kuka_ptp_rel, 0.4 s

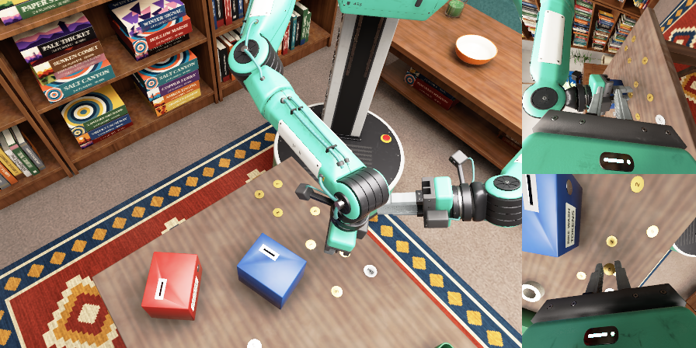R joints 70 9 -69 54 60 -95 136, 737 -82 60, 0 -9 -100, -100 10 -1, 22. L joints 61 26 -64 72 125 -55 18, 688 2 160, -1 -94 -33, 0 33 -94, 22. Torso joints 629. Camera 1099 -177 822, -56 -9 -83, -15 99 0

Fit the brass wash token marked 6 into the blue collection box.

R: PTP_REL {A1 0.11, A2 4.14, A3 5.61, A4 13.58, A5 5.04, A6 -3.86, A7 1.71}
R: GRIP(16.3)
L: PTP_REL {A1 -2.50, A2 -3.30, A3 2.60, A4 -5.11, A5 2.40, A6 -1.01, A7 -5.65}
